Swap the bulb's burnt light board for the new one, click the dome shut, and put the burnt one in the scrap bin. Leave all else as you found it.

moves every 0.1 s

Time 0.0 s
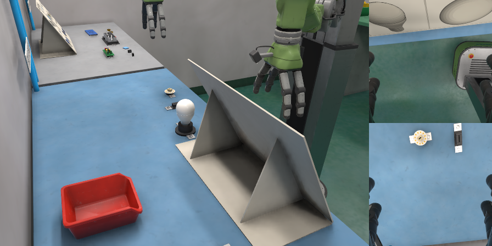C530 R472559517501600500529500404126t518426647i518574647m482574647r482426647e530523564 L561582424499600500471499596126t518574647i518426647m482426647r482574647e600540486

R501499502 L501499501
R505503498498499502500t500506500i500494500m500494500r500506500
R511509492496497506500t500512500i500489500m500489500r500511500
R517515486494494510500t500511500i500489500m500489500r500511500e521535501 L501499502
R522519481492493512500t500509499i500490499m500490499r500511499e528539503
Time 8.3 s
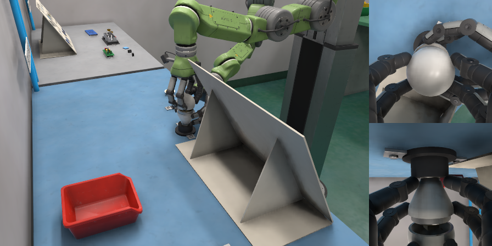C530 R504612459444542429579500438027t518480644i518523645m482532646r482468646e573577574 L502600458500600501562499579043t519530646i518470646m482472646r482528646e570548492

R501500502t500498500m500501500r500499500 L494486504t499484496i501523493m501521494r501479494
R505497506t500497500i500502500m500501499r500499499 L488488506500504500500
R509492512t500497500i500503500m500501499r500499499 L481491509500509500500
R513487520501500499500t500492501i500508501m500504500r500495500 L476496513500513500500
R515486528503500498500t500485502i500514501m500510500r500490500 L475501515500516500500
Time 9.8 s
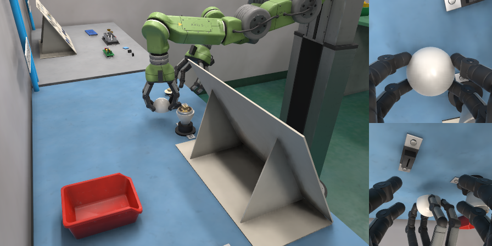C530 R502603499465584459573497432062t518461646i518539646m482540647r482460647e570575584 L480613476501600501600498508043t519530646i518470646m482472646r482528646e554548498

R480499529514502488500t500512500i500488500m500488500r500512500 L499518507500515501500
R478502529514503487500t500511500i500488500m500488500r500512500 L501517506500513501500
R477504528514503487500t500504499i500494499m500494499r500506499 L501513504500509500500
R478505528514502488500t500513497i500481495m500481495r500519495 L500509502500504500500
R478505529513502488500t500502500i500498500m500497500r500503500 L500504502
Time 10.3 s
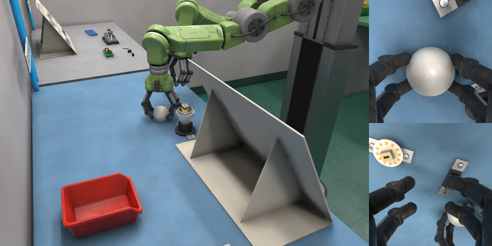C530 R492605513483597480570498429034t518475646i518525646m482526646r482474646e556565578 L479621478501600501599499488043t519530646i518470646m482472646r482528646e554550499

R479505528513502489500t500507499i500490498m500490498r500510498 L502503501t500489497i501517496m501515496r501485496
R483504524511502491500t500496502i500506503m500506503r500495503 L501500501t500496499i500506499m500505499r500495499
R488502518508502493500i500505502m500505502r500496502 L501498501t500501500i500499500m500499500r500501500
R493500510505501496500 Lt500501500i500499500m500499500r500501500
Lt500502500i500498500m500498500r500501500
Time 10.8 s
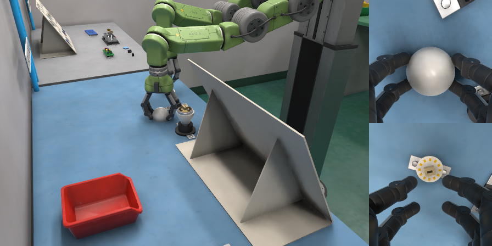C530 R483609526501600500568499426029t518477647i518522647m482523647r482478647e544556575 L478623478501600501599499488047t519531646i518469646m482470646r482530646e554550499

Rt500499500m500501500 L502498500t500502500i500498500m500498500r500502500
Lt500506500i500495500m500494500r500507500
Lt500508500i500491500m500490500r500511500
L501499501500501500500
Li500495500r500505500
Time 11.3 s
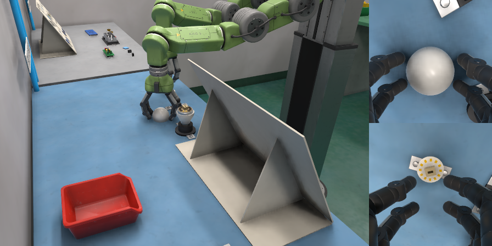C530 R483609526501600500568500426031t518476647i518523647m482524647r482477647e544555575 L479622478501600501599499487062t519539646i518461646m482461646r482539646e554550499

hold
L502496501
L503486501499503500500
L503477501499506500500
L502471500500509500500
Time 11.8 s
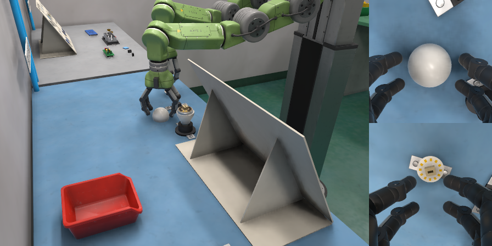C530 R482609526501600500568499426031t518476647i518523647m482524647r482477647e544555575 L479617478501600500598499483065t519540646i518459646m482459646r482540646e555550499

L503471498501512500500t500496500i500504500m500504500r500496500
L505473496500515500500t500490500i500510500m500510500r500490500
L506476495500518500500t500488500i500512500m500512500r500488500
L506477494500519499500t500488500i500512500m500512500r500488500
L507477494500519499500t500496500i500504500m500504500r500496500
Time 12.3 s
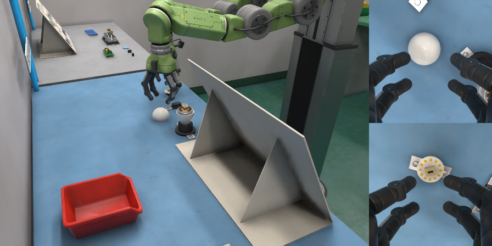C530 R483609526501600500568499426031t518476647i518523647m482524647r482477647e544555575 L480603476501600500589500454042t519528646i518470646m482470646r482529646e556547498

L507477494500518500500t500492498i500513497m500513497r500487497e500496496
L508480493500518500500t500498500i500503500m500502500r500498500e500497495
L509484490500519499500t500497501i500503501m500503501r500497501e501497494
L511487488500519499500t500493499i500510498m500510498r500490498e502498493
L513490487500518500500t500501501i500499501m500499501r500501501e505501493
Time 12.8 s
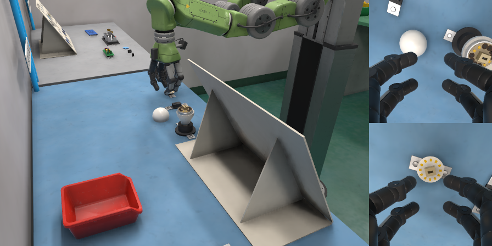C530 R483609526501600500568499426031t518476647i518523647m482524647r482477647e544556575 L484593471501600500567499426027t519521646i518479646m482478646r482521646e558547496

L514494485500518500500t500502501i500499501m500499501r500502501e506502492
L516498482500517499500e506504491
L517498481500514499500i500498500e507504491
L516500482500511500500e507504492
L512501486500507500500e505504493
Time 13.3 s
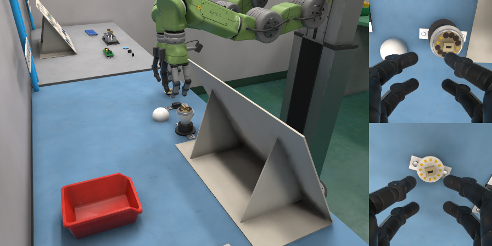C530 R483608526501600500568499426031t518476647i518523647m482524647r482477647e544556575 L491592462501600500545500410030t519523647i518477647m482478647r482523647e563549491

L507501494e501502496
Le499500499
L501499501499500500500
hold
hold
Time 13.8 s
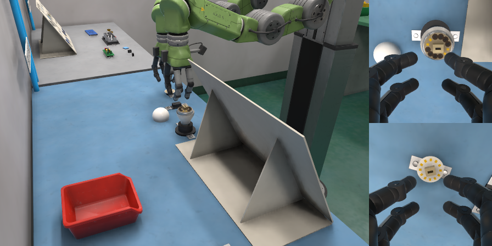C530 R483609526501600500568499426031t518476647i518523647m482524647r482477647e544556575 L493593459501600499540499409030t519523647i518477646m482478647r482523647e563550491

R501504500500496500500t500502500i500499500m500498500r500501500 L503506499500499500500t500498500i500501500m500502500r500498500
R502509500500492500500 L504515496500497500500t500499500m500501500r500499500
R502513500500490500500t500501500 L504519494500497500500
R502515500499489500500 L503518495500497500500
R502515500499491501500 L503514497
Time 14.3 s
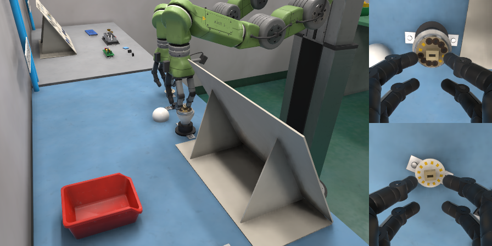C530 R483614525502600501578499437028t518478647i518522647m482522647r482478647e544557575 L495601457501600500544500410028t519522647i518478646m482479647r482522647e564554490

R501513500500494501500 L502509500t500496500i500502500m500503500r500497500
R501510501 L501505501t500494500i500508500m500505500r500495500
R501505500t500503500i500497500m500497500r500503500 Lt500494500i500510500m500505500r500495500
R501503501t500505500i500494500m500495500r500506500 Lt500499500i500504501m500505500r500495500
R501502501t500505500m500494500 Li500501500m500505500r500494500
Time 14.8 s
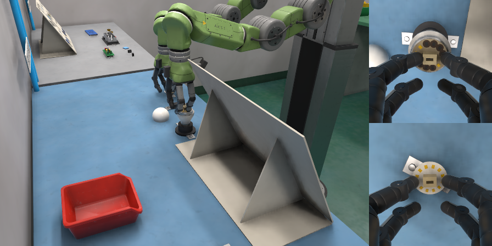C530 R484619525501600501581500441023t518481647i518520647m482520647r482480647e544559575 L495603456501600500545499411019t519519648i518484647m482484647r482517647e565555490

Rt500505500i500494500m500494500r500506500 Lt500491497i500508497m500508497r500492497
Rt500505500i500495500m500494500r500505500 Lt499480492i500523490m500521490r500479490
Rt500505498i500492497m500492497r500508497 L501498502t499471485i500535480m500531480r500469480
Rt500515493i500479490m500479490r500521490 L501494502t500471485i500536479m500526483r500474483
R501498501t500523488i500469482m500470482r500530482 L501488501i500534480m500523486r500477486
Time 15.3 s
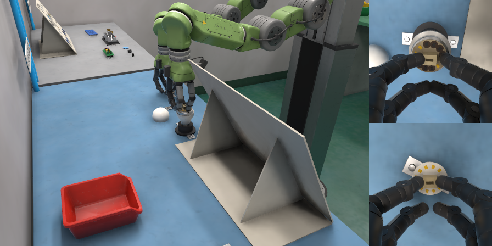C530 R484620525501600501581500441012t518486646i518514646m482510645r482489645e544559575 L495603456501600500545499411016t518518647i518486645m482495642r482505642e565554490

R501494501t500519491i500473486m500479488r500521488 L501482502t501472486i500532483m500522488r500478487
R501488501m500481490r500519490 L499473506i500531484m500521488
R501484501t500517492i500475488m500483491r500518491 L497464511r500478488
R501483501i500476488r500517491 L494460517t499472486i500530485r500479488
R501485502t500516493i500477489m500484492r500516492e497497499 L492461521e492467507
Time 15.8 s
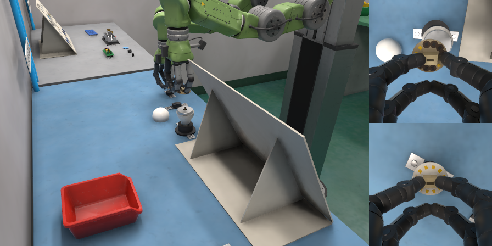C530 R484614525501600501581500441010t518487646i518513645m482505643r482495643e544557575 L493587460500600499545499411015t519518648i518487644m482495642r482505642e563546491

R501491501i500478490m500485492r500515492e498500499 L493468518i500529486m500520488e494468506
Rt500515493e498500498 L496478512e496476504
Ri500479491m500486493r500514493 L499490506t501473487i500528487m500520489r500480489
Rt500514494m500487493
R501499501i500480491m500487494r500513494 L501499501
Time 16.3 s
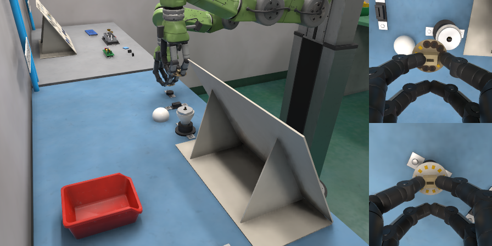C530 R484612525501600501581500441010t518487646i518513646m482505643r482495643e544558574 L491577466501600500545499411015t518518648i518487644m482495642r482505642e562536493

Rm500488494 Lt500473487m500519489
Rt500513494i500481491r500512494 Li500527487r500481489
Lt500474487i500527488m500518490
R501499502t500513495i500481492m500489495
hold
hold
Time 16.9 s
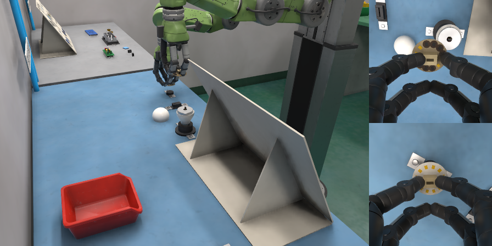C530 R484612525501600501581500441011t518487646i518513646m482506644r482494643e544558575 L491577466501600500545499411016t519518647i518486645m482495642r482505643e561536493

Rt500512495i500482493m500490495r500510495
Rt500511495i500484493m500491496r500509496
Ri500485493m500492496r500508496 Li500526488r500482490
R501497501t500510496i500486494m500493497r500507497 L501497501
R501492501t500509496e498492500 L501492501e498493499
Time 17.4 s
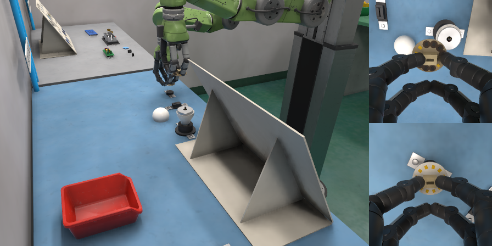C530 R484611525501600501581500441011t518487646i518513646m482506644r482494644e544558574 L491577465501600500545499411016t519518647i518486645m482495642r482505643e561536493

R501485501e498484500 L502485501e498485500
R501478502i500487495m500494497r500507497e498479500 L502478501e498479500
R502473502e498477499 L502473502e498476499
R501474501e498476499 L501473502e497476499
R501477501e498476499 L501476501e498477499
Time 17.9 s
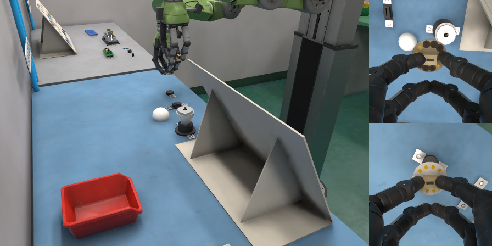C530 R484598525501600501581500441011t518486646i518513646m482506644r482494644e544547574 L491564465501600500545499411016t519518647i518486645m482495642r482505643e561525493

R501478501t500510496i500486494m500493497e498477499 L501478501e498477499
R501479501e498478500 L501479501e498479500
R501479501e498478500 L501479502e498480500
R501479502e498478500 L501479502e498479500
R501478502e498478500 L501478501e498479499
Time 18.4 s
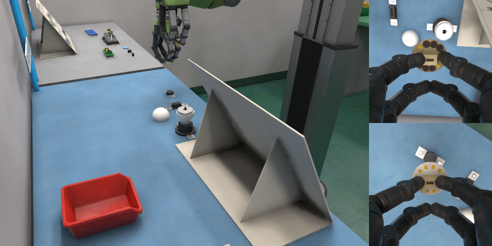C530 R484587525501600501581500441011t518486646i518513646m482506644r482494644e544535574 L491553466501600500545499411016t519518647i518486645m482495642r482505643e561513493

R501481501e498479500 L502481501e498481499
R501487501e498482500 L502487501e499486500
Li501525489m500517490
L501498501
hold
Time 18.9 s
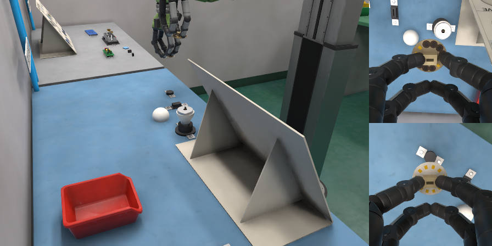C530 R484583525501600501581500441011t518486646i518513646m482506644r482494644e544529575 L491549465501600500545499411016t519518647i518486645m482495642r482505643e562507493

hold
hold
hold
B504505498
B509513495
B515522493
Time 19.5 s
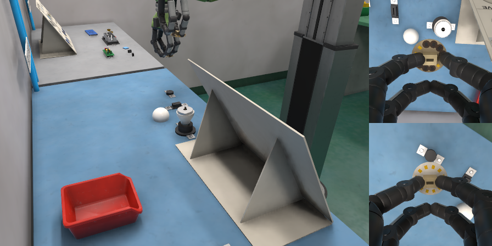C530 R483582525501600500580500441011t518486646i518513646m482506644r482494644e543529572 L490548465501600499544499410016t519518647i518486645m482495642r482505643e560507491

B521530490
B527537488
B531543485
B534547484
B537550482
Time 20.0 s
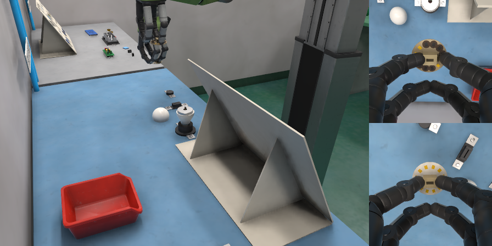C530 R471583506501600501577500437011t518486646i518513646m482506644r482494644e534529552 L475549446501600500540499408016t519518647i518486645m482495642r482505643e547507470

B539553482
B539554481
Lt499474487i501526489 B538553481
B537551482
Li501526489m500518490 B535548484
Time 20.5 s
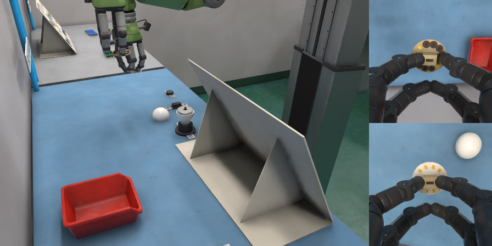C530 R456583485501600501573500432011t518486646i518513646m482506644r482494644e521529525 L456549425501600500534499406016t518518647i518486645m482495642r482505643e528507442

Li501526488 B531543486
Li501526488m500517490 B527538487
B522531489
B516523492
B510514495
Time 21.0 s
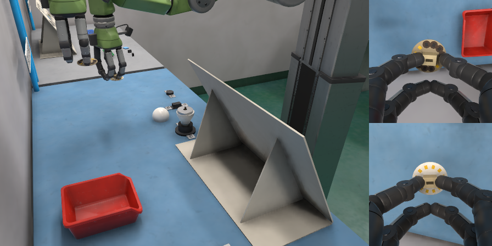C530 R443583469501600501570500428011t518486646i518513646m482506644r482494644e511529508 L440549409501600500529500404016t517517647i518485646m482495642r482505643e514507424

Lt501475488i501526489m500516491r500483491 B504506498
Li501526489
Li501526489
Li501526489
L500500499
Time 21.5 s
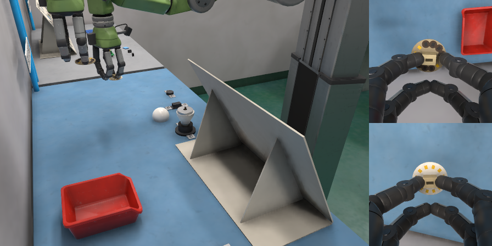C530 R442582469501600500569500428011t518486646i518513646m482506644r482494644e510529506 L439548409501600499528499404016t518517647i518485646m482495642r482505643e513507423

hold
Lt500476489i501525489m500515492r500484492
hold
hold
hold
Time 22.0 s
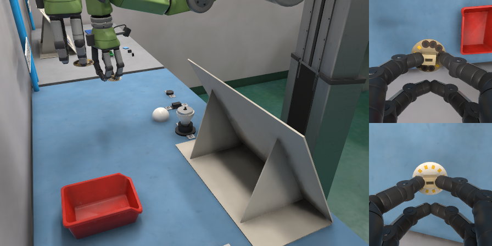C530 R442583468501600501569500428011t518486646i518513646m482506644r482494644e510529506 L438549408501600500528499404016t518517647i518485646m482495642r482506643e513507423

R516502500500503500500 L504501498500495500500t500477489i501524490m500514493r500485492
R531506497500505500500 L505504492500490500500t500478489r500486492
R543508494500507500500 L506506488500486500500i501523490m500513493
R550509492500509500500 L507507486500483500500r500486493
R553512492500509500500 L508508484500482500500
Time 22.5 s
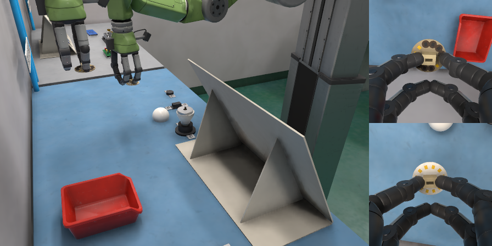C530 R455585466500600500563500422011t518486646i518513646m482506644r482494644e523538508 L440551403501600500544499410016t518517647i518485646m482495643r482505643e515508421

R553513491500509499500 L508509485499483501500
R552513492500510499500 L507509485499482501500
R549512493500509499500 L507509485500482500500
R544512493500507499500 L507509485500482500500
R538512492500505499500 L507509485500482500500
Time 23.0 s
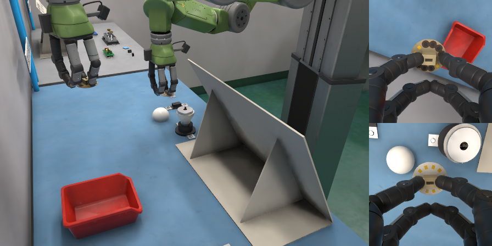C530 R485593460500600500548500412011t518486646i518513646m482506644r482494644e541547514 L444557393501600500574500433016t518517647i518485646m482495643r482506643e517510417

R530511491500503499500 L507509484499482500500
R523510491 L507509483499482500500
R517509493 L507508484500483500500
R512506495499500500500 L507508485500483501500t500482492i500524489m500515493r500485492
R507503498 L507508485500482500500t500493498i500514494m500513494r500487494
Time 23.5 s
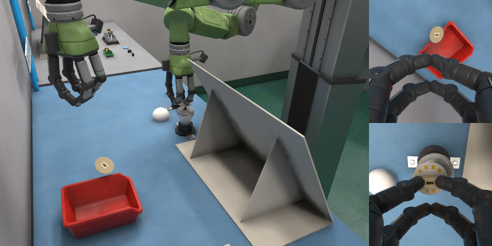C530 R496598455501600500545500411011t518486646i518513646m482506644r482494644e547550515 L447562383501600501592499462000t518505642i518494643m482495643r482506643e519512413

L507509485500482500500t500507505i500493504m500493504r500507504
L506509485499482500500t500506504e501505493
L506510485499482500500e501506493
L506509486500483500500i500497501e502504493
R501499501 L507509486500482501500t500501500r500501500
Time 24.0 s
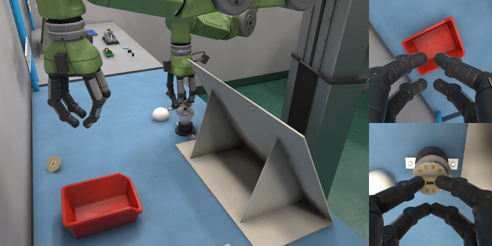C530 R497599455501600500545500411011t518486646i518513646m482506644r482494644e547551515 L451568374501600501600499495007t518511647i518488647m482488646r482512647e520513409

L507512488499482500500
L506515491499483500500
L505517492499482501500
L504518493500483500500
L503515495500486500500
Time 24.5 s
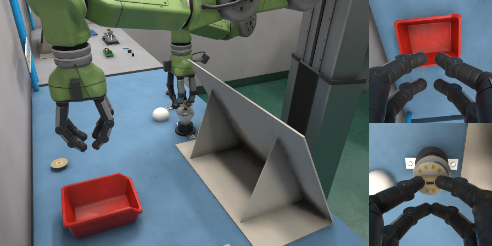C530 R497599455501600500545500411011t518486646i518513646m482506644r482494644e547551515 L454577367501600501596498529008t518512647i518488647m482488647r482512647e521516406

L503511496499489501500
L503506498
L502501500500498500500
hold
hold
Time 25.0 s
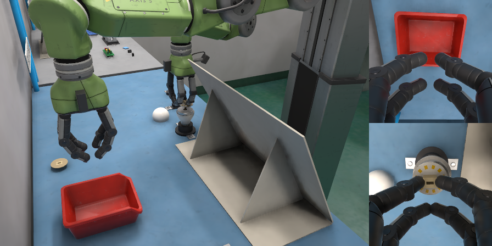C530 R497599455501600500545500411011t518486646i518513646m482506644r482494644e547551515 L454580366501600501592499539008t518512647i518488647m482488647r482512646e521517406

R500502499
R499504497500501500500
R499503498
hold
hold
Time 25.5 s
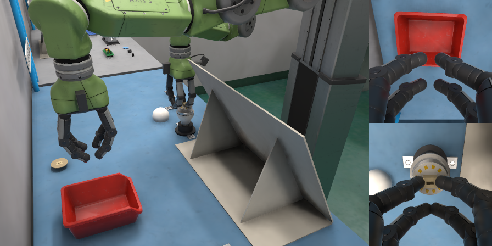C530 R496600454501600500544500410011t518486646i518513646m482506644r482494644e547551515 L454581366501600501592499539008t518512647i518488647m482488647r482512646e522517406

R501499501
hold
R501500501
R501501501
R500502501
R500503501
R501504501
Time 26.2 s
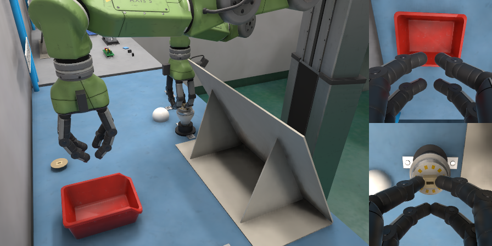C530 R496601454501600500544500410011t518486646i518513646m482506644r482494644e547551515 L454580366501600501592499539008t518512647i518488647m482488647r482512646e522517406

R501504501
R501504501
R501503502
R501502502
hold
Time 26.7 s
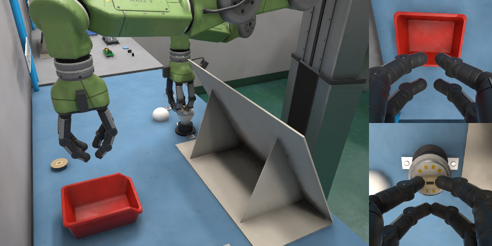C530 R496603454501600500544500410011t518487646i518513646m482506644r482494644e547552515 L455580366501600501592499539008t518512647i518488647m482488647r482512646e522517406

hold
R501501502t500505498i500493497m500496498r500504498
R501500502t500500501i500499500m500499500r500501500
Rt500499500i500501500m500501500r500499500
R501499501t500498500i500501500m500502500r500498500
R501494502t500497500i500502500m500502500r500498500
R499488505t500497500i500502500m500503500r500497500
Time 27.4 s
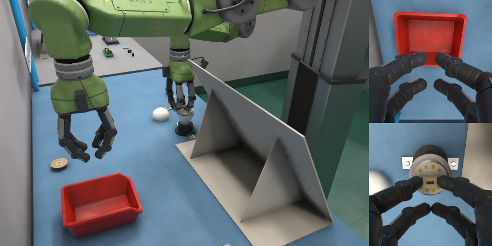C530 R496602454501600500544500410016t518484647i518516646m482508644r482492644e547551515 L454580366501600501592499539008t518512647i518488647m482488647r482512646e522517406

R494485511t500494500i500506500m500510501r500490501
R488486518t500496500i500505500m500511502r500489502
R481492527t500497500m500510502r500490502
R476499534i500502500
R475508535t500494500i500507500m500509501r500491501
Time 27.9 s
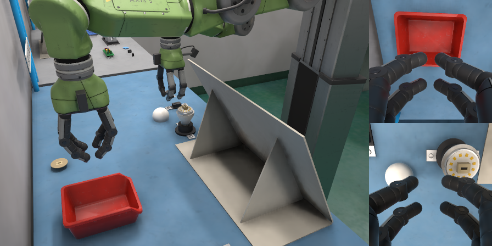C530 R488597466501600500544499410027t518479647i518521646m482520646r482480646e545550518 L455580366501600501592499539008t518512647i518488647m482488647r482512646e522517406

R477516532t500488500i500512500m500513500r500487500
R481517525t500484500i500516500m500517500r500483500
R487513518t500483500i500517500m500518500r500482500
R493507510
R499502504
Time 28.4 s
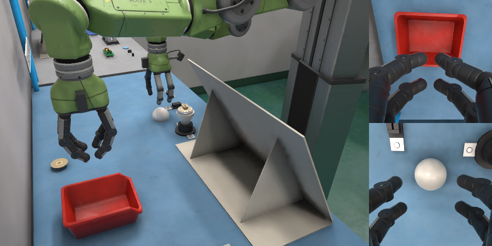C530 R478604477501600500544499410067t518458647i518541647m482541647r482459647e544552521 L454580366501600501592499539008t518512647i518488647m482488647r482512646e522517406

Ri500503500
hold
R501501501t500503500i500497500m500497500r500503500
R501509500i500495500m500495500r500505500
R501517500t500512499i500483498m500483498r500517498
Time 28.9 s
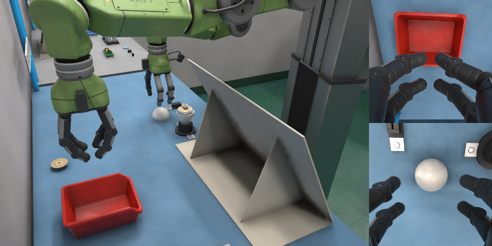C530 R479606477501600500544500410067t518458647i518541647m482541647r482459647e544552521 L455580366501600501592499539008t518512647i518488647m482488647r482512646e522517406

R502523501t500503500i500496500m500496500r500504500
R502526501t500499500i500503500m500503500r500497500
R502524501
R502520501
R501514501
